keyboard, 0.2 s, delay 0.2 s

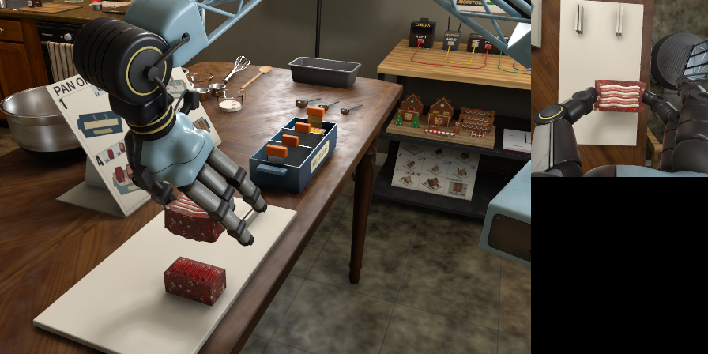R -112 397 663, 17 91 38, 91 -1 -40, 66, tips 0 -46 176, 30 96 176, 0 44 178, -30 99 174. Camera 562, 0 46 89, 100 0 0

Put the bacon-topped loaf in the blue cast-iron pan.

> d17 w42 x15
